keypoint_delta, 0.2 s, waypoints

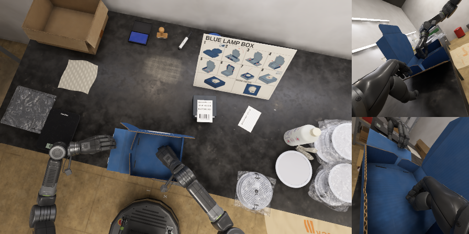R -69 1097 57, -16 97 18, -66 -24 72, 0, tips 12 49 121, 19 51 125, 3 50 124, -13 51 122, -27 53 109. L -323 1060 92, 58 81 11, -79 59 -15, 50, tips 15 -14 124, 21 -79 125, 4 -79 125, -12 -80 121, -28 -82 109. Base. Camera 1113, 0 97 23, 100 0 0

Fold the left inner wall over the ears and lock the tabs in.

R501510501506502494500501501t503499500i502497499m500499501r500500500l500501500 L497499502497503498505498500t500500500i500500500m500500500r500500500l500501500 B500500500
